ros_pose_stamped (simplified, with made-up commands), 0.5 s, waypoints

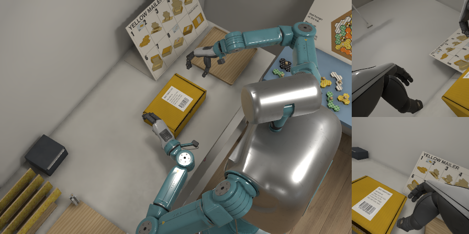R 490 -226 958, 1 37 -93, 100 1 1, 58, tips 15 10 125, 21 84 125, 4 83 125. L 491 93 970, 74 -19 -64, -62 16 -77, 52, tips 15 -13 124, 21 -80 125, 4 -80 125. Base. Camera 21 632 2365, 26 -39 -88, -82 -57 1
right_pose: {position: {x: 0.4896, y: -0.2262, z: 0.9585}, orientation: {x: -0.691, y: -0.698, z: -0.135, w: 0.130}}
right_gripper: {position: 0.0584}
right_thumb: {thumb_x: 0.0150, thumb_y: 0.0102, thumb_z: 0.1248}
right_index: {index_x: 0.0211, index_y: 0.0838, index_z: 0.1253}
right_middle: {middle_x: 0.0042, middle_y: 0.0834, middle_z: 0.1253}
left_pose: {position: {x: 0.4915, y: 0.0926, z: 0.9704}, orientation: {x: -0.555, y: 0.716, z: -0.336, w: 0.258}}
left_gripper: {position: 0.0518}
left_thumb: {thumb_x: 0.0147, thumb_y: -0.0135, thumb_z: 0.1243}
left_index: {index_x: 0.0209, index_y: -0.0803, index_z: 0.1250}
left_middle: {middle_x: 0.0042, middle_y: -0.0803, middle_z: 0.1251}
base: {forward: 0.0000, left: 0.0000, turn_left: 0.000}

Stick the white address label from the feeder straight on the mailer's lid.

right_pose: {position: {x: 0.4951, y: -0.2592, z: 0.9666}, orientation: {x: -0.688, y: -0.693, z: -0.152, w: 0.153}}
right_gripper: {position: 0.0877}
right_thumb: {thumb_x: 0.0150, thumb_y: -0.0047, thumb_z: 0.1248}
right_index: {index_x: 0.0211, index_y: 0.0986, index_z: 0.1254}
right_middle: {middle_x: 0.0041, middle_y: 0.0986, middle_z: 0.1254}
left_pose: {position: {x: 0.4916, y: 0.0926, z: 0.9702}, orientation: {x: -0.555, y: 0.716, z: -0.335, w: 0.258}}
left_gripper: {position: 0.0521}
left_thumb: {thumb_x: 0.0148, thumb_y: -0.0132, thumb_z: 0.1243}
left_index: {index_x: 0.0209, index_y: -0.0806, index_z: 0.1250}
left_middle: {middle_x: 0.0042, middle_y: -0.0800, middle_z: 0.1250}
base: {forward: 0.0000, left: -0.0001, turn_left: 0.000}
